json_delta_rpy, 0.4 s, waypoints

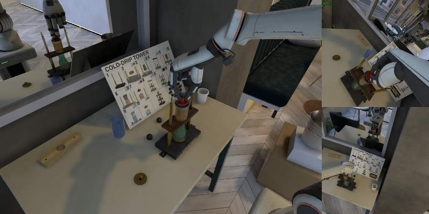R 550 -132 241, 1 2 -100, 91 42 2, 3, tips 22 52 177, 34 80 179, 9 74 177, -14 60 80, -31 59 72. Base. Camera 221 393 689, 49 -60 -64, -76 -65 2

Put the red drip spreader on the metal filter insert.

{"arm": {"position": {"x": -0.7, "y": -0.5, "z": -11.7}, "rotation": {"roll": 0.4, "pitch": -0.3, "yaw": 0.5}, "grip": 0.00, "thumb": {"thumb_x": 2.9, "thumb_y": 6.6, "thumb_z": -1.6}, "index": {"index_x": -1.6, "index_y": -7.0, "index_z": -2.3}, "middle": {"middle_x": 0.0, "middle_y": 0.6, "middle_z": -0.3}, "ring": {"ring_x": -0.2, "ring_y": -0.4, "ring_z": 0.3}, "little": {"little_x": 0.5, "little_y": 0.0, "little_z": 0.0}}, "base": {"forward": 0.0, "left": 0.1, "turn_left": 0.0}}
